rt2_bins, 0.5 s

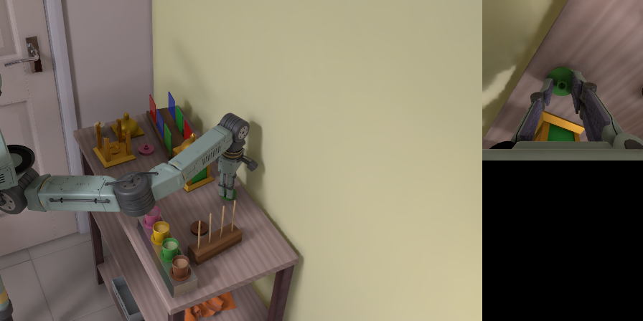R 837 -146 30, 0 0 -100, -80 -60 0, 31. Base. Camera 117 -1295 1288, 42 64 -64, 87 -49 8

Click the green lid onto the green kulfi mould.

0 128 128 128 128 128 128 255 128 128 128
